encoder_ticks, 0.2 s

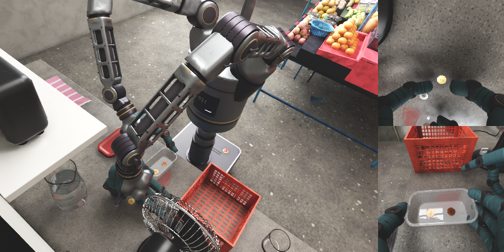R joints 26 57 17 111 49 27 -59, 609 36 58, 7 81 -58, 100 -8 1, 153, tips 0 -94 231, 37 76 235, 0 88 234, -37 81 234. L joints -14 66 -12 73 -13 46 128, 806 63 24, -1 0 -100, 34 -94 -1, 36, tips 0 34 208, 37 -164 207, 0 -30 211, -37 -164 206. Torso joints 232. Camera 1099 378 969, -61 -29 -74, -57 81 15
2348,2696,2245,3317,2603,2352,1376,153,0,-94,231,37,76,235,0,88,234,-37,81,234,1893,2795,1915,2881,1900,2566,3504,36,0,34,208,37,-164,207,0,-30,211,-37,-164,206,232

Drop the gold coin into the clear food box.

2349,2697,2245,3317,2603,2353,1376,138,0,-87,232,37,77,235,0,81,235,-37,79,235,1898,2808,1916,2882,1896,2545,3506,36,0,34,208,37,-164,206,0,-30,211,-37,-164,206,232
